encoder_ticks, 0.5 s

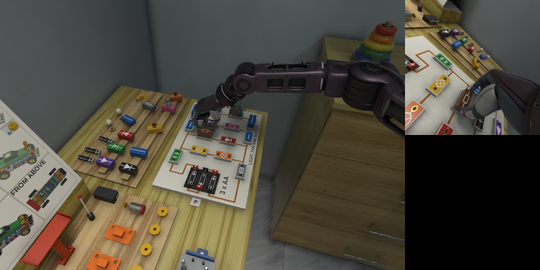R joints 90 71 -103 62 97 -42 -1, 543 -521 59, 0 0 -100, 99 -16 0, 25, tips 13 13 105, 13 64 106, 5 37 62, -8 34 55, -18 33 50. Torso joints 563. Base. Camera 502 37 568, 6 -71 -70, -99 -11 2
3072,2854,878,2750,3149,1572,2038,25,13,13,105,13,64,106,5,37,62,-8,34,55,-18,33,50,563,0,0,2048

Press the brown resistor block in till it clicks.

3065,2855,877,2752,3149,1579,2040,4,13,25,103,13,53,104,5,36,62,-8,34,56,-18,33,50,563,0,0,2048
